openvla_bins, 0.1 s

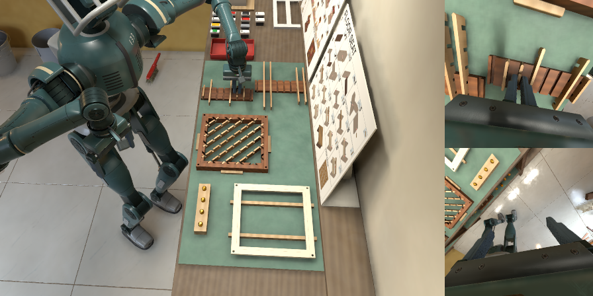R -289 27 1089, 2 62 79, -55 67 -51, 110. L 61 -240 1661, 2 60 80, -100 -4 5, 9. Base. Camera 2057, -2 -62 -79

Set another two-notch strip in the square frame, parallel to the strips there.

128 128 128 128 128 128 255 128 128 128 128 128 128 0 128 128 128
